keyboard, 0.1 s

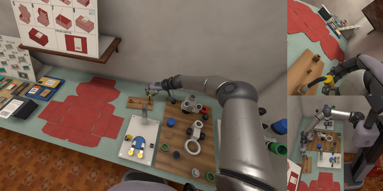R 39 595 441, -27 96 6, -92 -27 28, 13, tips 12 25 105, 20 51 106, 5 51 106, -9 35 48. Base. Camera 683, 0 81 59, 100 0 0

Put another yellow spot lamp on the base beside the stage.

> r2 x13
